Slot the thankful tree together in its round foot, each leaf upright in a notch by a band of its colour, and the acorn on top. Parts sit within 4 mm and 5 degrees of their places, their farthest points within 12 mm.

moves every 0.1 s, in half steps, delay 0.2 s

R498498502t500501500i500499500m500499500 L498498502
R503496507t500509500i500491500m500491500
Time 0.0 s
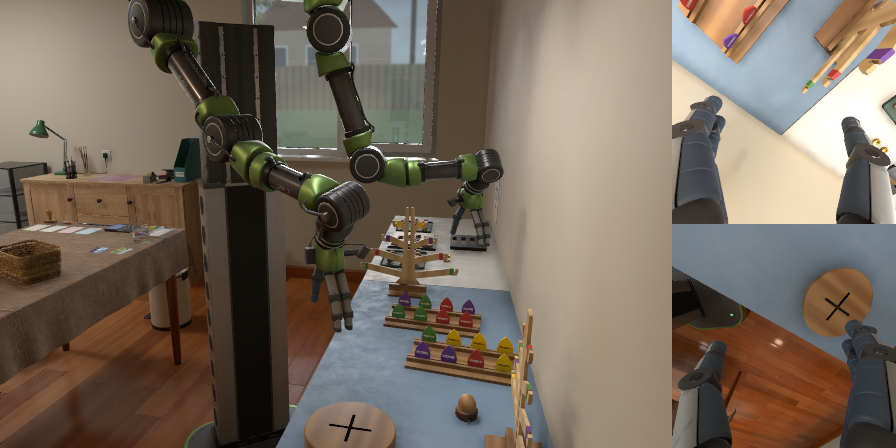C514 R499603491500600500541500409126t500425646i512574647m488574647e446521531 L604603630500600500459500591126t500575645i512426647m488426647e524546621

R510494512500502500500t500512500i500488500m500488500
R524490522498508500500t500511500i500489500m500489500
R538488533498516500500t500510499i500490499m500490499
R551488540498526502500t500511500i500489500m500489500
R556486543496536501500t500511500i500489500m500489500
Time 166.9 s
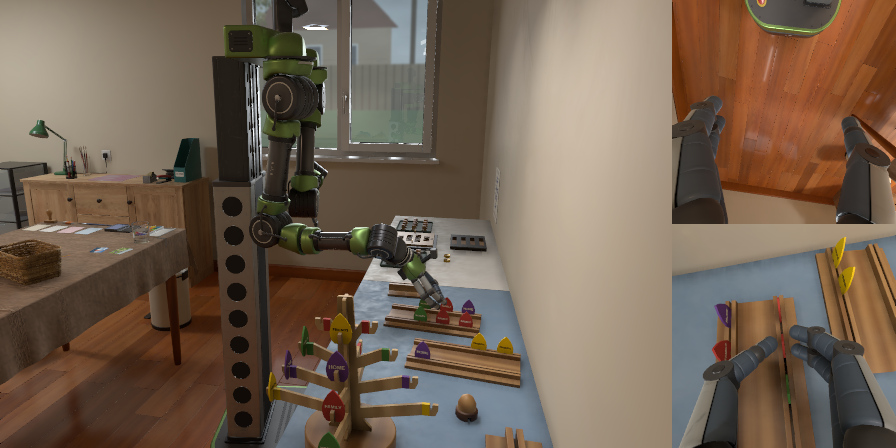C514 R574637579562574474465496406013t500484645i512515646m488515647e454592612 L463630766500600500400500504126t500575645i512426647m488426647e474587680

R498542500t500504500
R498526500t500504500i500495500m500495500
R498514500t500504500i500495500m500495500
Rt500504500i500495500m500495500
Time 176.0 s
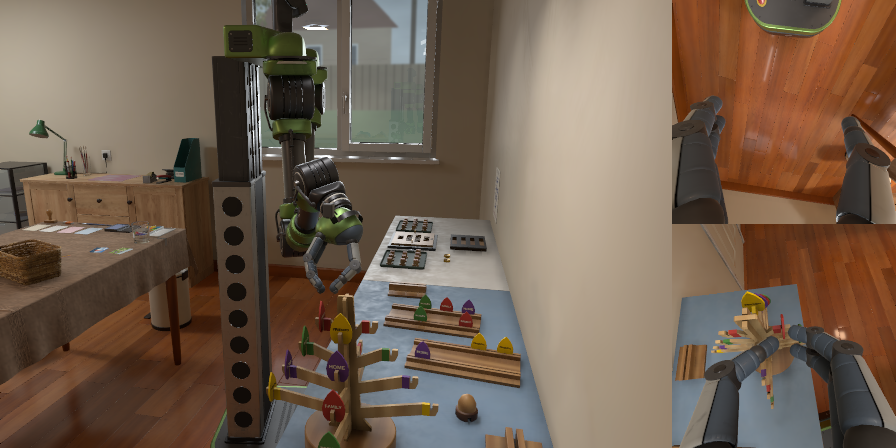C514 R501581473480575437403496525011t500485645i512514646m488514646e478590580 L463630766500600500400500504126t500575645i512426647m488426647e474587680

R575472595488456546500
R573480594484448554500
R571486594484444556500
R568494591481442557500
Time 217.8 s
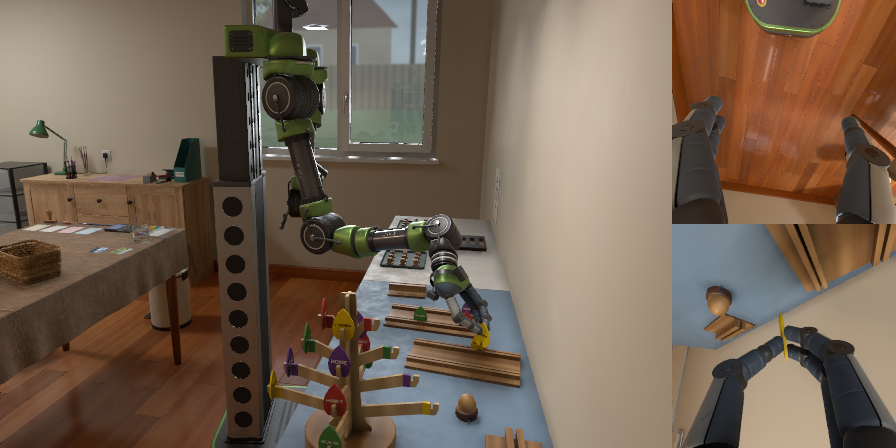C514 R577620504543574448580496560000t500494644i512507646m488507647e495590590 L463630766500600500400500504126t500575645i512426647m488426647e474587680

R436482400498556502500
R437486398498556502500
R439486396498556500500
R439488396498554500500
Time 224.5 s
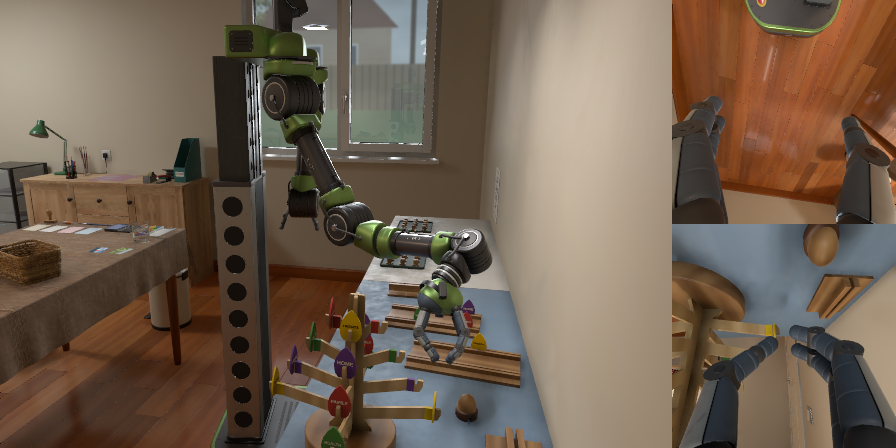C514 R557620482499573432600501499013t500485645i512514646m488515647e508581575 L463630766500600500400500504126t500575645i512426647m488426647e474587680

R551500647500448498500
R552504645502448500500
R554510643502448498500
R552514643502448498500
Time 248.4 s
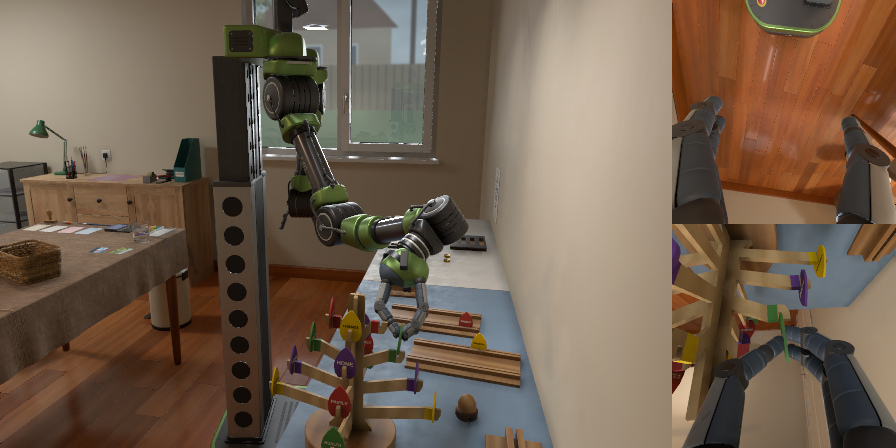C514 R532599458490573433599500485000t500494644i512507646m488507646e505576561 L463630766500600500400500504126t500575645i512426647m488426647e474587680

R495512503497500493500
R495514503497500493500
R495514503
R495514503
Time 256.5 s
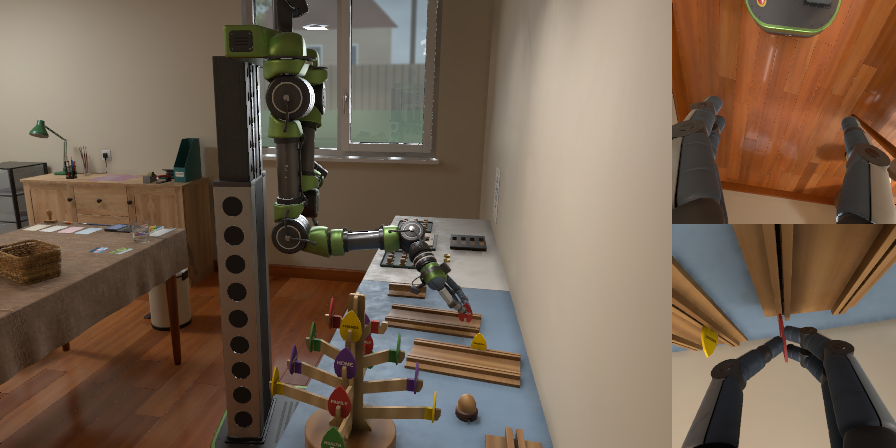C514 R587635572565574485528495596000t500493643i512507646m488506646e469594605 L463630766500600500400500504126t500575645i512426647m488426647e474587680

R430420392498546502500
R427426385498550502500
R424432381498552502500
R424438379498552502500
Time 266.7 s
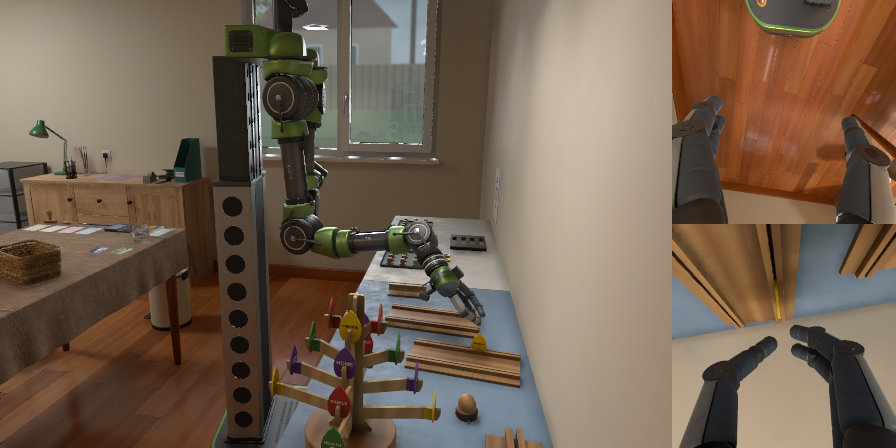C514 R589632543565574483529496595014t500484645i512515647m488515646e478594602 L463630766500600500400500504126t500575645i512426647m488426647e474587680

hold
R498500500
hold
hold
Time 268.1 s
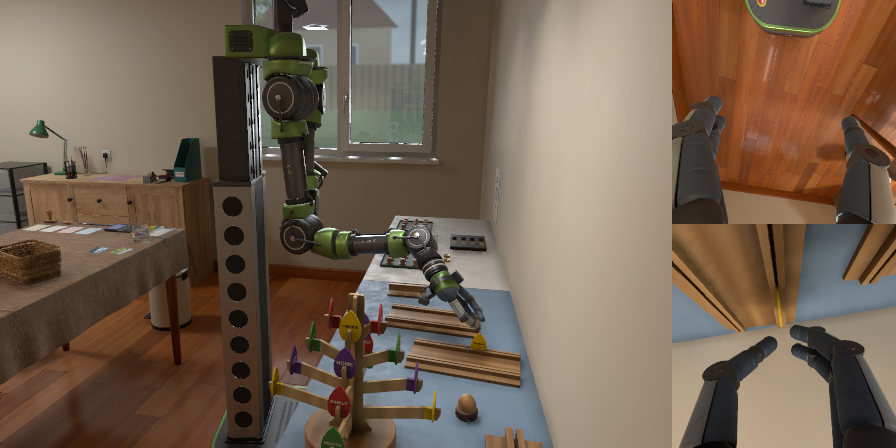C514 R589634542565574483530496595014t500484645i512515647m488515646e478594602 L463630766500600500400500504126t500575645i512426647m488426647e474587680

R498552500t500504500i500495500
R498544500t500504500i500495500m500496500
R498528500t500504500i500495500m500495500
Rt500504500i500495500
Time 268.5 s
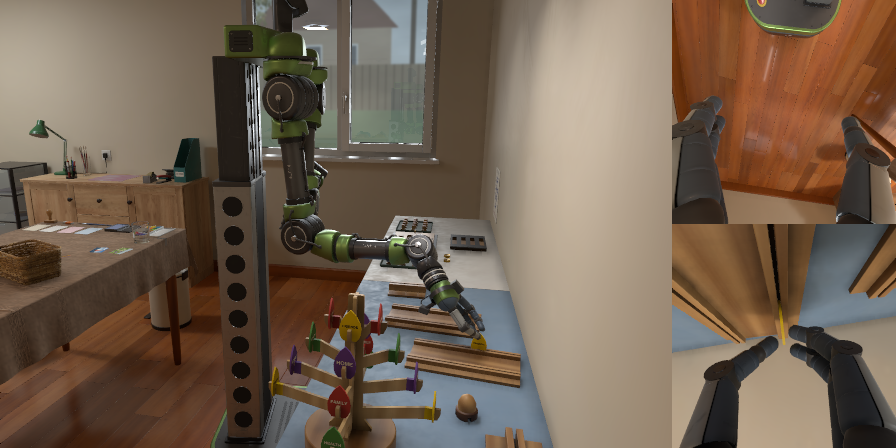C514 R589642542565575484530495595008t500487645i512512647m488512646e479594602 L463630766500600500400500504126t500575645i512426647m488426647e474587680

Rt500504500i500495500m500495500
Rt500504500i500495500m500495500
R498490502t500505497i500495497m500496498
R498478502t500518490i500485492m500487493
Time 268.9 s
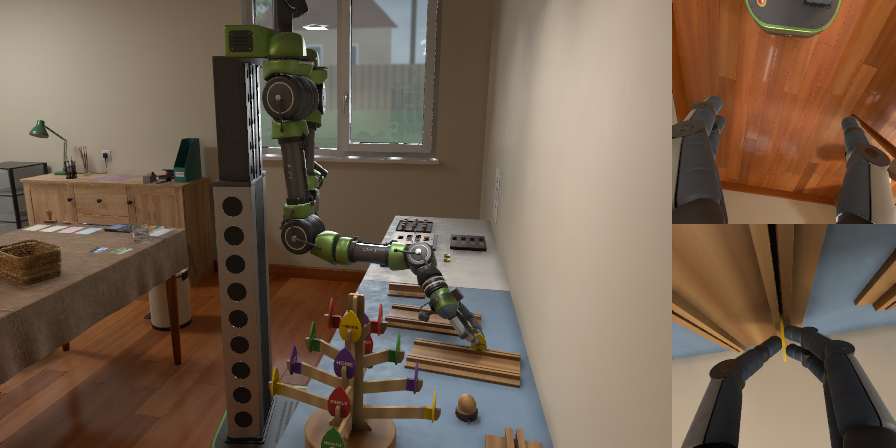C514 R589645542565575484530495595001t500490646i512508647m488508647e479594601 L463630766500600500400500504126t500575645i512426647m488426647e474587680

R496462499t500529481i500476486m500478487
R492448492t500530479i500474485m500476486
R476434478t500529480
R459424462500498500500t500528481m500476486
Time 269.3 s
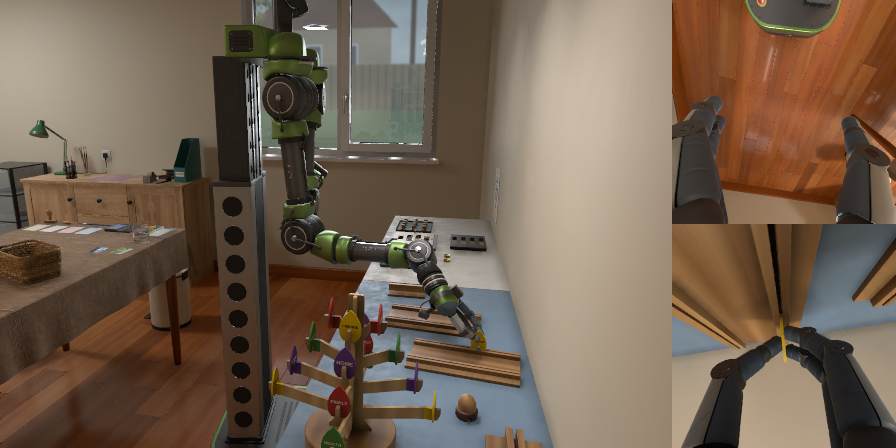C514 R589641542565575484530495595000t500493644i512506646m488506646e479594602 L463630766500600500400500504126t500575645i512426647m488426647e474587680

R436416445498496500500i500474485
R421412429498494502500
R410414418498494502500
R405416411498494502500
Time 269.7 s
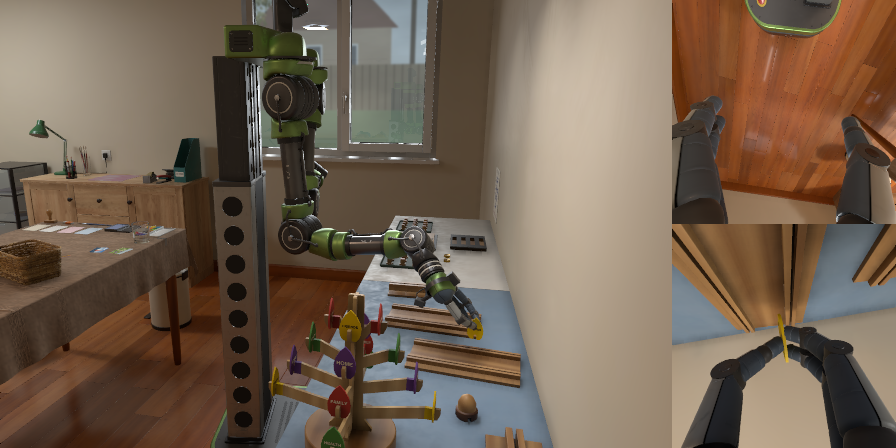C514 R583630536565575485529495596000t500493643i512506646m488506646e475594603 L463630766500600500400500504126t500575645i512426647m488426647e474587680

R400422408497494503500
R398426408497494503500
R396430407497494503500
R394432407497494503500
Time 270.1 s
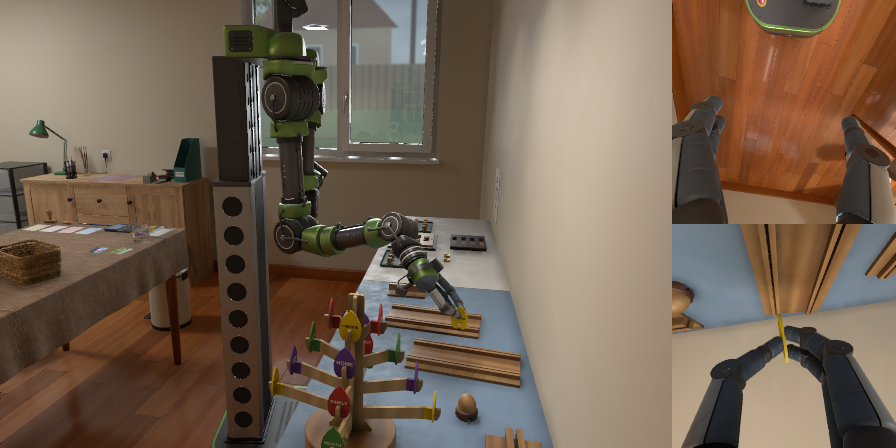C514 R567616520564575486525496597000t500493643i512506646m488506646e474594602 L463630766500600500400500504126t500575645i512426647m488426647e474587680

R394430407497494503500
R393430409497494503500
R393426411497494503500
R394426415497494503500t500527482i500474484m500475485
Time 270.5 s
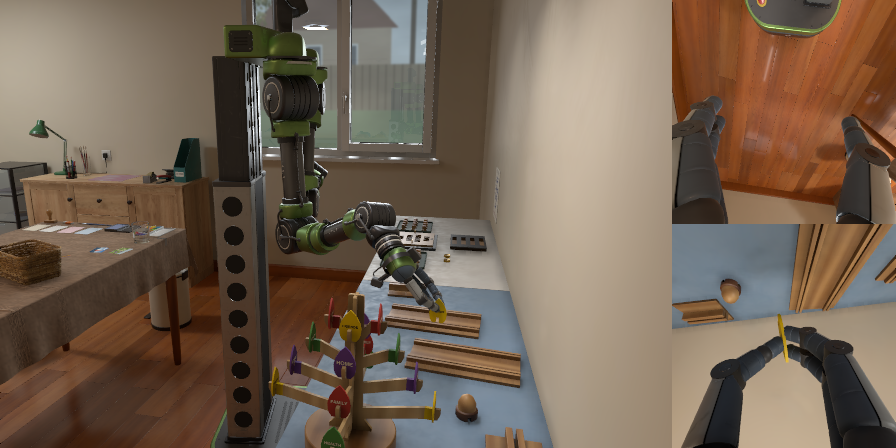C514 R551606506564576488522498598000t500493643i512506646m488506646e476594598 L463630766500600500400500504126t500575645i512426647m488426647e474587680

R394422415498494502500
R394422415498494502500
R394422415497494503500
R395422417497494503500
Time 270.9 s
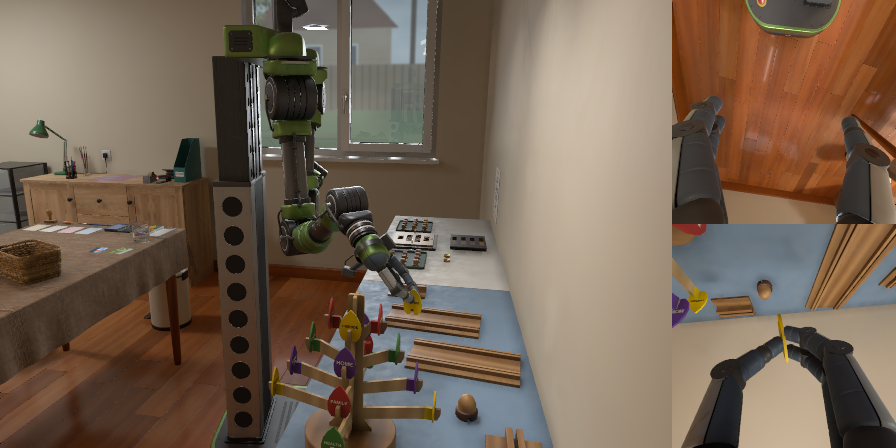C514 R537596494563577489519499598000t500493643i512506646m488506646e478592587 L463630766500600500400500504126t500575645i512426647m488426647e474587680

R404428423
R415438432498496502500
R432454446
R449470460
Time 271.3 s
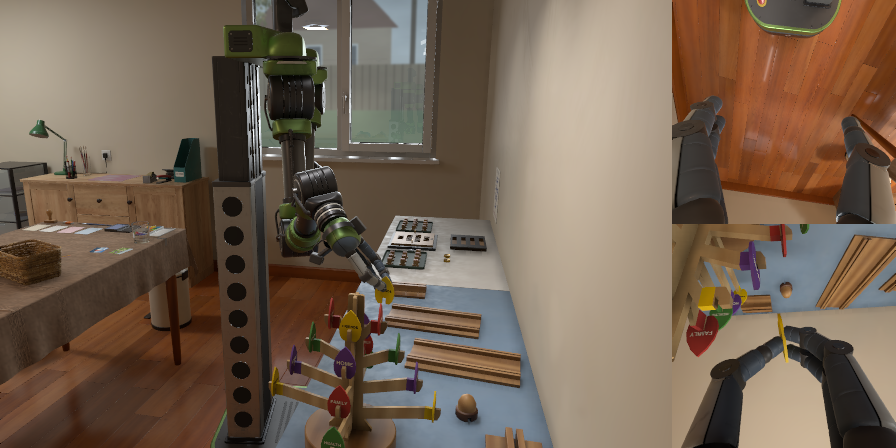C514 R521585481562577490516500599000t500493643i512506646m488506646e477589573 L463630766500600500400500504126t500575645i512426647m488426647e474587680

R467492472
R482508482
R490516488
R497514495
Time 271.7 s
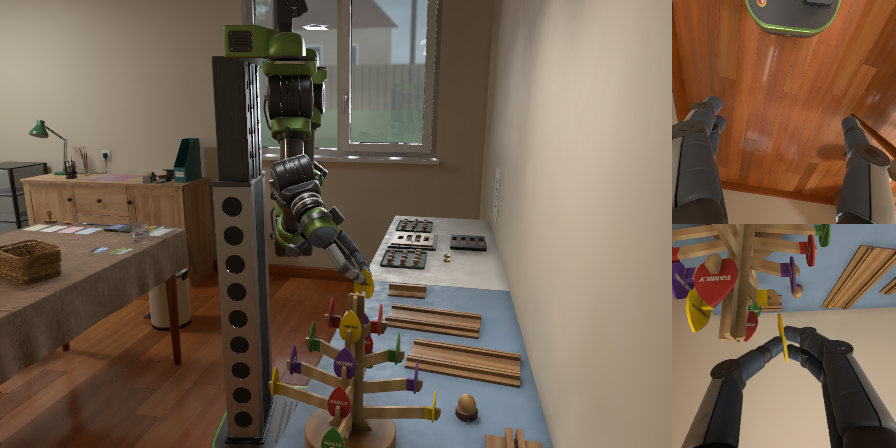C514 R513581474562578490515501599000t500493643i512506646m488506646e475586568 L463630766500600500400500504126t500575645i512426647m488426647e474587680

hold
R500504502
Rt500527483
R500500502
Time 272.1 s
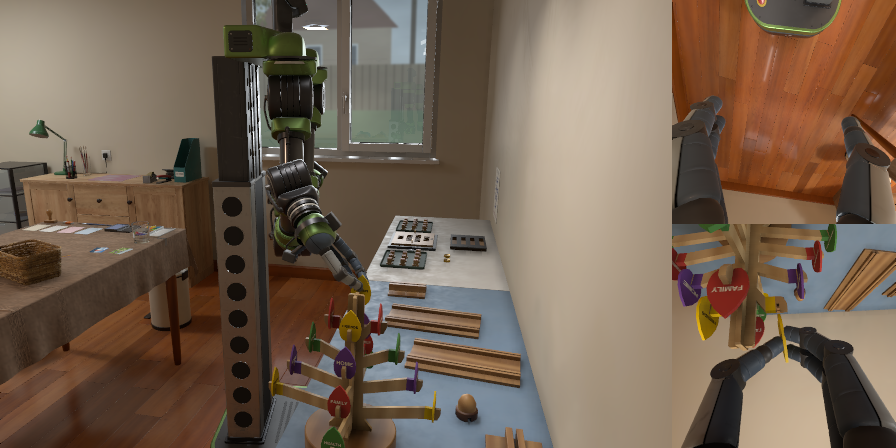C514 R513583473562578490515501599000t500493643i512506646m488506646e475587568 L463630766500600500400500504126t500575645i512426647m488426647e474587680

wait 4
R499498504
hold
hold
R499500504
R499502504502502500500
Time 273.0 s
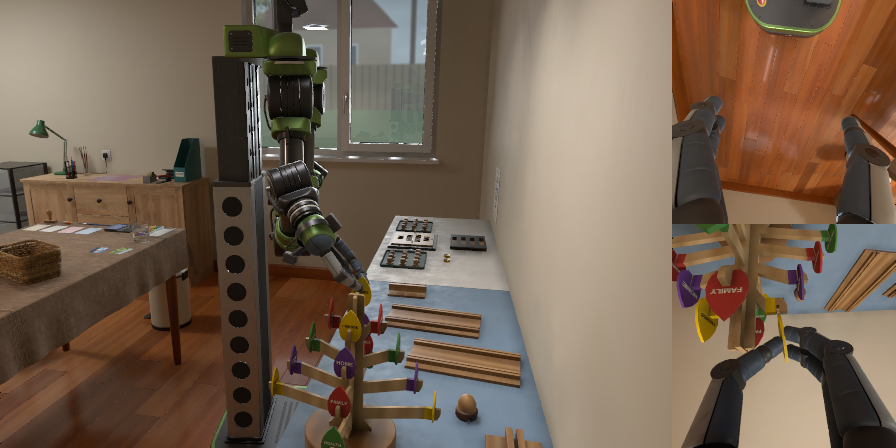C514 R513583473562578490515501599000t500493643i512506646m488506646e475587568 L463630766500600500400500504126t500575645i512426647m488426647e474587680

R497506503
R497510503
R496512501502502498500
R496514499
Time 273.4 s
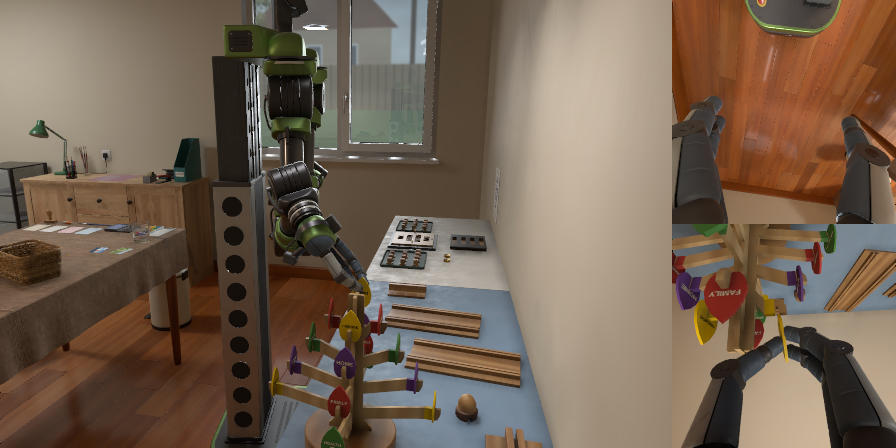C514 R513584473562578490516500599000t500493643i512506646m488506646e475587569 L463630766500600500400500504126t500575645i512426647m488426647e474587680

R497512497504502499500
R497512497504500499500t500526484i500473484m500474484
R498510498506500499500
R498512500506500499500
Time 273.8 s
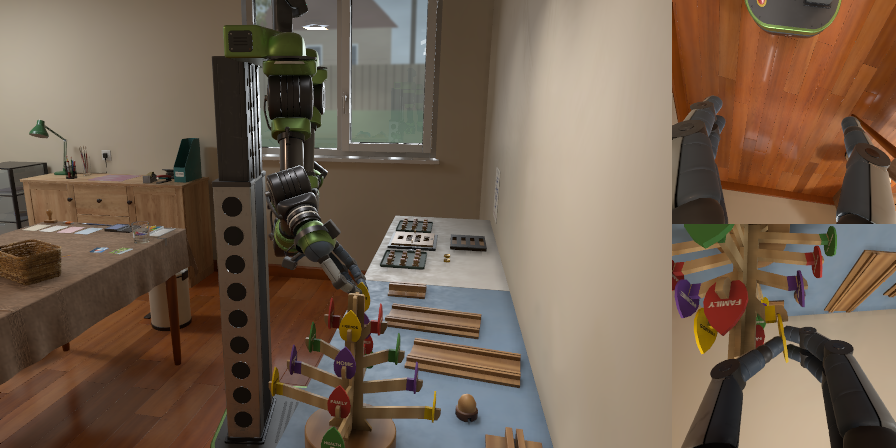C514 R513586472562578491517498599000t500493643i512506646m488506646e475587569 L463630766500600500400500504126t500575645i512426647m488426647e474587680

R498512500506500499500
R498514500
R498516500504500499500
R498516500
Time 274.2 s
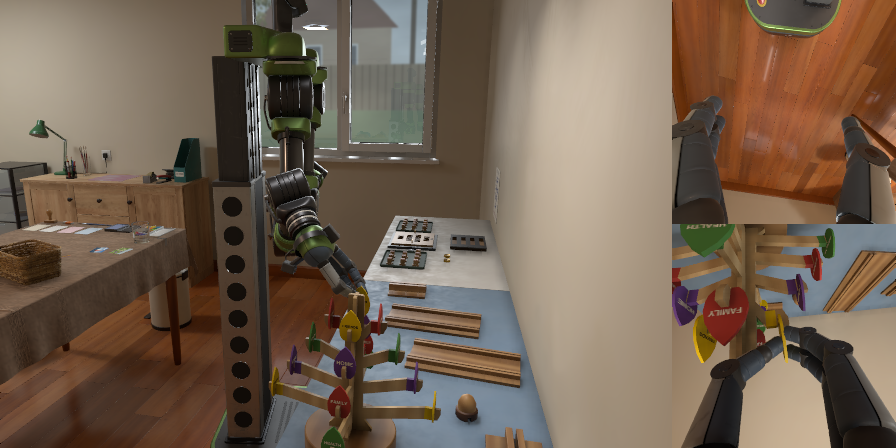C514 R512588472563578494516495599000t500493643i512506646m488506645e475587568 L463630766500600500400500504126t500575645i512426647m488426647e474587680

R498514502
hold
R500506502
hold
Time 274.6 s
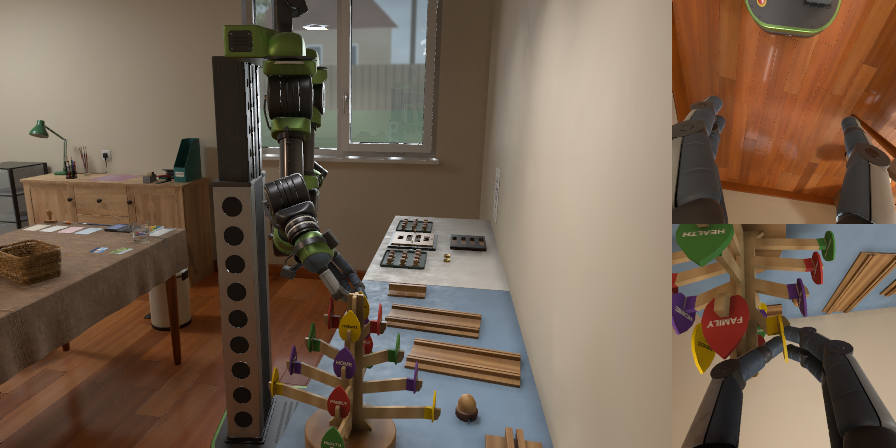C514 R512590472563577495516494598000t500493643i512506646m488506645e474587568 L463630766500600500400500504126t500575645i512426647m488426647e474587680

R500502502
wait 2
R500500502t500514493i500485493m500486493
R499498504500502500500t500499500i500499500m500499500
R501498504494506501500t500499500i500501500m500501500
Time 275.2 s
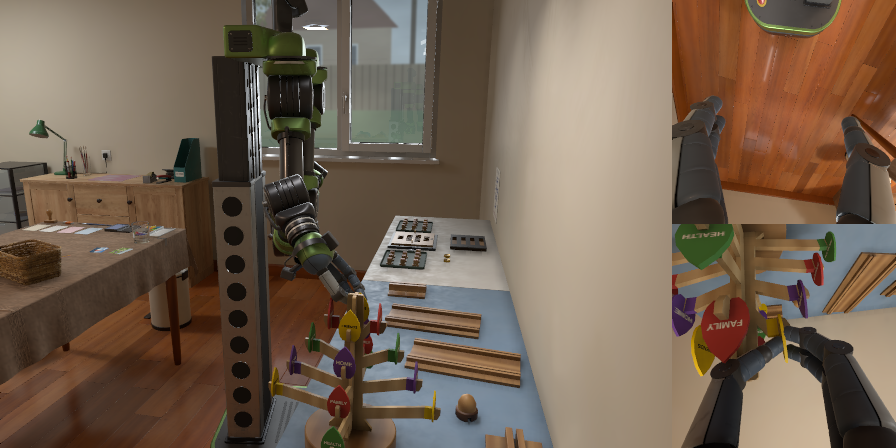C514 R512591472563577494516494598000t500492644i512506646m488506646e474587568 L463630766500600500400500504126t500575645i512426647m488426647e474587680

R499496506489510502500t500498500i500503500m500503500
R494490507489508504500t500498500i500503500m500503500
R488482508
R482470508496502501500i500502500
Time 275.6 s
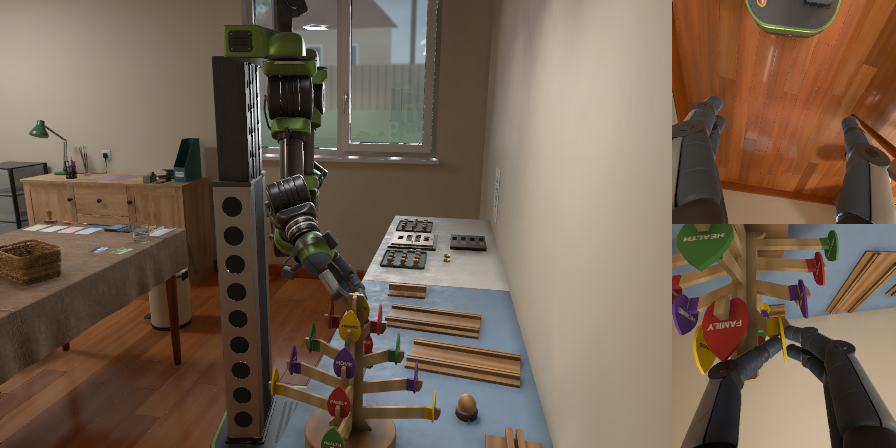C514 R512590472562578489520498598003t500489644i512509646m488509646e475588571 L463630766500600500400500504126t500575645i512426647m488426647e474587680

R475464511t500497500i500505500m500504500
R473458510t500487501i500514500m500513500
R473454512t500478501i500521500m500522500
R488456516t500477501i500522500m500523500
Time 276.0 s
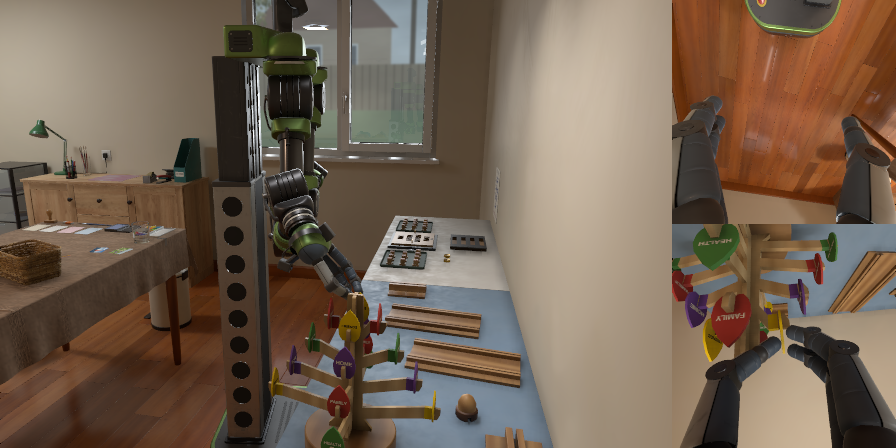C514 R508585473562578487521499598018t500482645i512517647m488516646e474588571 L463630766500600500400500504126t500575645i512426647m488426647e474587680

R510458521m500516500
R545468526501498504500m500509500
R577476529500496508500
R606496532502490519500
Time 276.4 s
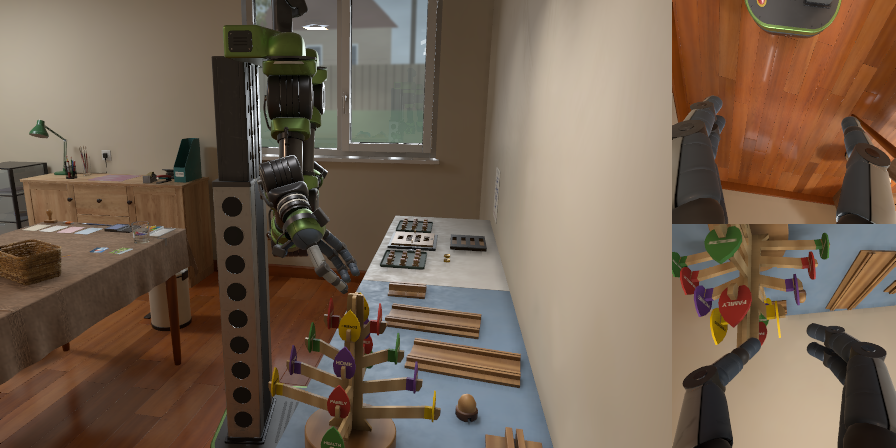C514 R511579476561578487521499598055t500463645i512535647m488536646e474587569 L462630766500600500400500504126t500575645i512426647m488426647e474587680

R626514530502486527500i500501500
R632542523505482534500
R630564514504480538500
R620586506503478540500
